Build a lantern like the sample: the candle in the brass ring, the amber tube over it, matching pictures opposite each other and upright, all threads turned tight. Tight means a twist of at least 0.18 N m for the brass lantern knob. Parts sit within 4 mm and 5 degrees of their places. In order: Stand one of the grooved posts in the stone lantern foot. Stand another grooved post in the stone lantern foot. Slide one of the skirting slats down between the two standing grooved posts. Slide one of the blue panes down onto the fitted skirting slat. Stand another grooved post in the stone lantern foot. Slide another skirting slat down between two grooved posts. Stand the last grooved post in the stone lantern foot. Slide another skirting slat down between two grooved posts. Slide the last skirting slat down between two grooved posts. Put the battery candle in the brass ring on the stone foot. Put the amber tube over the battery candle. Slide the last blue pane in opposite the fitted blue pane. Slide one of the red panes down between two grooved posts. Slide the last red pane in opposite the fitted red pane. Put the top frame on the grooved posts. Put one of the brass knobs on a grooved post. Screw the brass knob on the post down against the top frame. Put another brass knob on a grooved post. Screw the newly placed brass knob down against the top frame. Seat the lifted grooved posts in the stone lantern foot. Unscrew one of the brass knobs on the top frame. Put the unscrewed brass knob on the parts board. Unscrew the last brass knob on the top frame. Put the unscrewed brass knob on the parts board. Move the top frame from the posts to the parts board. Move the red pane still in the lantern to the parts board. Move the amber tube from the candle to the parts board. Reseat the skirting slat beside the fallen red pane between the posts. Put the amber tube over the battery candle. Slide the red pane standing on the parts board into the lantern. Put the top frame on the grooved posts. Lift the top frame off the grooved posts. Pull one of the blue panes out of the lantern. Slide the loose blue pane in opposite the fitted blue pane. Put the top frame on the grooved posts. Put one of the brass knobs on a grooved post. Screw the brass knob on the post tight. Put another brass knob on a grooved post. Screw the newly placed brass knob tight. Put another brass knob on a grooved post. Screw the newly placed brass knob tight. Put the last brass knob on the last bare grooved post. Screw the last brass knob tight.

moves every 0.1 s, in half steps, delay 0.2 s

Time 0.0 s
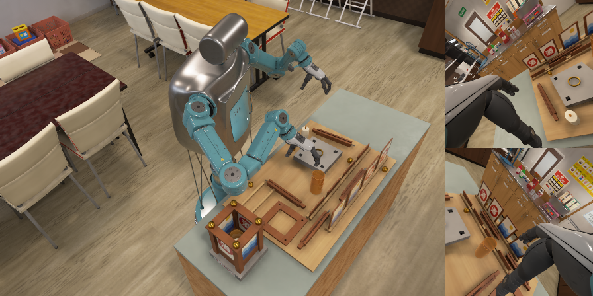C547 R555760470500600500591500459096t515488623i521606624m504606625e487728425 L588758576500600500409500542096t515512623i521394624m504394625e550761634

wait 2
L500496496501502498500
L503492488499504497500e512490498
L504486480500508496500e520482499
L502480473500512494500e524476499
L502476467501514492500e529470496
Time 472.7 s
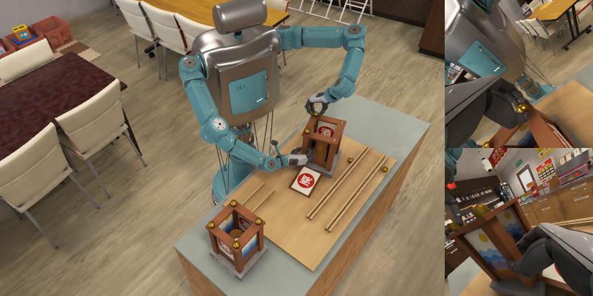C547 R568794511546534582587501451018t515530624i520562625m505564625e469737497 L583763539501600500586500448018t515469624i524437625m507435624e627699586

L502500501499390502500
Rt504520493 L500500500499396502500
L499500502500402500500
L497500501500426500500e495502550
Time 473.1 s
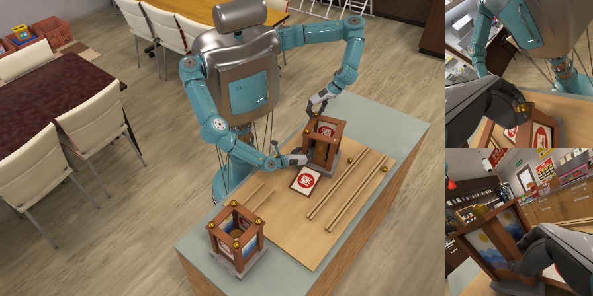C547 R568794511546534582587501451018t515530624i520562625m505564625e469737497 L584763539501600500596499527018t515468624i524437625m507435624e631699607

L498500499499464502500
L501500498499490502500
hold
hold
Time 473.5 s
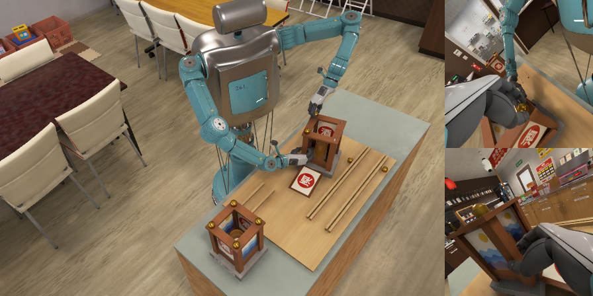C547 R568794511546534582587501451018t516530624i520562625m505564625e469737497 L583763539500600500571500571018t515468624i524437625m507435624e631700618

L500500500500502500500t501493498i499504499m500503499
L500500500501510498500t499500500i500501500m500501500
Re500500500 L500500500501542498500t500501500i500499500m500499500e502506473
L500500500500576500500t500501500i500498500m500498500
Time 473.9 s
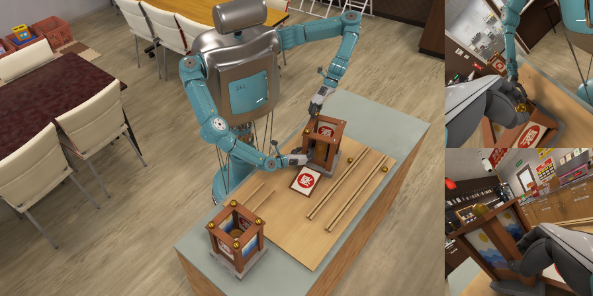C547 R568794511546534582587501451018t516530624i520562625m505564625e469737497 L583763539500600500570500571018t516469624i524437625m507435624e631700618

L501500498500598500500t500502500i500498500m500497500
L501500498500608500500t500503500i500497500m500497500
L499500497500612500500t500504500i500497500m500497500
L499500497500612500500i500497500m500499500
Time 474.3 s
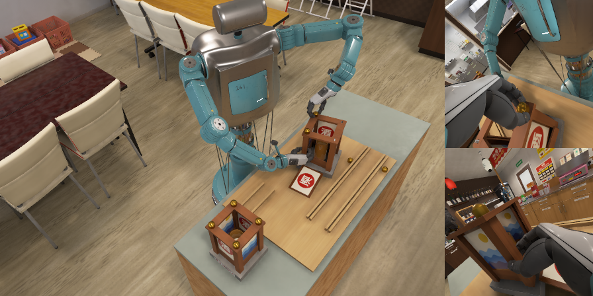C547 R568794511546534582587501451018t516530624i520562625m505564625e469737497 L584763539501600500595499531022t516471624i525434625m507433625e631701609

L498500499500612500500t500503500i500497500m500499500e473500399
L498500499500612500500t500503500i499498500
L500500500500612500500e463486414
L500500500499610497500t500500501i499501500m500500501e462478427
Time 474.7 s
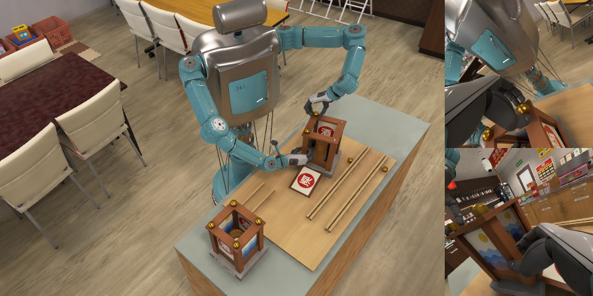C547 R568794511546534582587501451018t516530624i520562625m505564625e469737497 L583763539500600500587500451029t515475624i525431625m507431625e628702587

L500500500499610497500t500498500
L500502500501610498500t500499500i500501500e468488451
L498500499500612500500t500495500i500505500m500505500e466470456
L498500499500610500500m500506500e471466469
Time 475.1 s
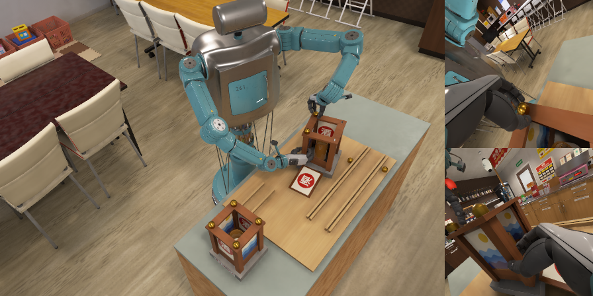C547 R568794511546534582587501451018t516530624i520562625m505564625e469737497 L583763539500600500524500403031t515476624i524431625m507430625e620699572

Rt503520494m499493498 L499500502500576500500i500505500
L500500500500528500500t500497499i500502499m500502499
L500500500500470500500t500491498i500504499m500504498
L500500500500422500500t501485496i499506498m499506497e512506513
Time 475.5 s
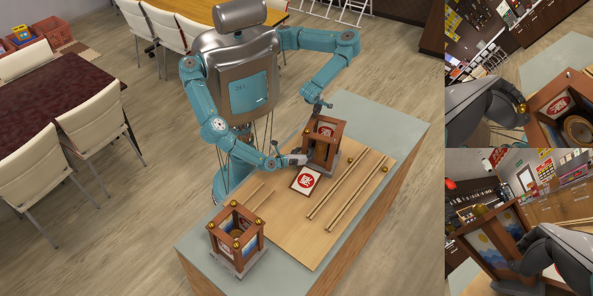C547 R568794511546534582587501451018t516530624i520562625m504564625e469737497 L583763539500600500453500412022t516472625i524435625m507435626e615694565

L502500501500396500500t501484495i499507498m499508497
L502500501500388500500t502487496e530510540
L502500501500388500500t501490497i499505499m500507498
L500498500500388500500t501491498i499504499
